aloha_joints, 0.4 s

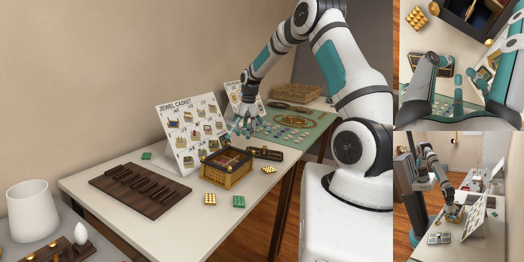R joints 55 38 89 0 53 -13, 403 -486 126, 0 0 -100, 75 -67 0, 35, tips 0 -26 146, 113 -36 129, 15 20 147, -15 20 147, -113 -37 129. Torso joints 665. Base. Camera 221 559 518, 35 -87 -35, -92 -38 5
[0.956, 0.656, 1.553, -0.001, 0.933, -0.225, 0.22, 0.000, -0.026, 0.146, 0.113, -0.036, 0.129, 0.015, 0.020, 0.147, -0.015, 0.020, 0.147, -0.113, -0.037, 0.129, 0.665, 0.000, 0.000, 0.000]

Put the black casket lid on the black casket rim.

[1.120, 0.747, 1.424, 0.000, 0.974, 0.216, 0.22, 0.000, -0.026, 0.146, 0.113, -0.036, 0.129, 0.015, 0.020, 0.147, -0.015, 0.020, 0.147, -0.112, -0.037, 0.129, 0.665, 0.000, 0.000, 0.000]
